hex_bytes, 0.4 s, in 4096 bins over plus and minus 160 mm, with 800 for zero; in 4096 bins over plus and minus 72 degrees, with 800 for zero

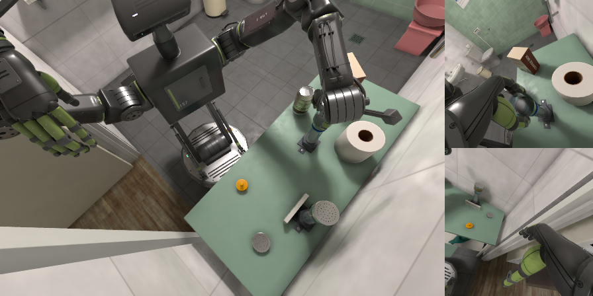R -319 293 200, 0 100 0, 53 0 -85, 96, tips 15 -12 123, 21 106 124, 4 106 125, -13 107 122, -28 104 102. L 239 552 326, -1 100 0, -35 0 -94, 53, tips 15 -12 124, 23 -80 126, 6 -80 125, -10 -41 66, -21 -39 59. Camera 743, -12 91 40, 99 14 0

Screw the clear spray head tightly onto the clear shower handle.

7FA7FD8008008008000008008008008008008008008008008008008008008008008038057FC7F77FEB6BA278146D57BA7F58977EC8008927E18018017CC8038047DA
